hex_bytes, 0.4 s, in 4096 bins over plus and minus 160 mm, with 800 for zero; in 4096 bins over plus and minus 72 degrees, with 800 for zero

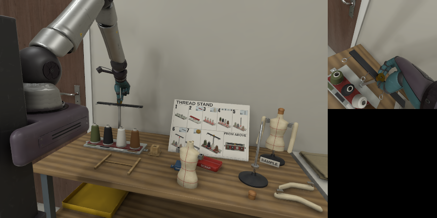R -238 251 1154, -2 100 -1, -2 1 100, 19, tips 13 29 124, 24 62 125, 6 64 124, -10 43 56, -22 42 51. Base. Camera 507, 1 24 97, 100 -5 0

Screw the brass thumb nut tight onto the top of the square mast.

7FF80A7F77F9802B3DF47800800800800800800800800800800800800800800800800800800
